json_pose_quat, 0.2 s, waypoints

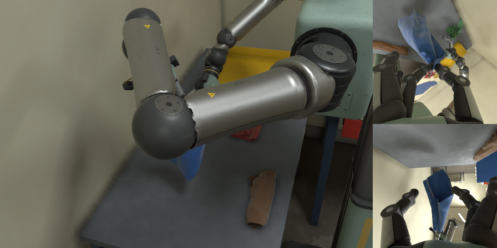R 457 -103 191, 1 89 -46, -100 1 -1, 69, tips 0 -44 145, 23 102 129, 0 43 147, -23 102 129. L 452 107 427, -1 -58 -82, 57 -67 47, 0, tips 0 8 146, 23 -78 145, 0 -8 148, -23 -78 145. Base. Camera 60 932 998, 32 -73 -61, -94 -35 -7
{"right": {"position": [0.457, -0.103, 0.191], "rotation": [0.371, -0.606, 0.604, 0.361], "gripper": 0.069, "thumb": [0.000, -0.044, 0.145], "index": [0.023, 0.102, 0.129], "middle": [0.000, 0.043, 0.147], "ring": [-0.023, 0.102, 0.129]}, "left": {"position": [0.452, 0.107, 0.427], "rotation": [0.289, 0.909, 0.286, -0.094], "gripper": 0.000, "thumb": [0.000, 0.008, 0.146], "index": [0.023, -0.078, 0.145], "middle": [0.000, -0.008, 0.148], "ring": [-0.023, -0.078, 0.145]}, "base": [0.000, 0.000, 0.000]}

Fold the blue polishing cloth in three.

{"right": {"gripper": 0.070, "thumb": [0.000, -0.045, 0.145], "ring": [-0.023, 0.103, 0.129]}, "left": {"position": [0.453, 0.107, 0.425], "rotation": [0.290, 0.930, 0.217, -0.068], "thumb": [0.000, -0.013, 0.134], "middle": [0.000, 0.026, 0.129]}}
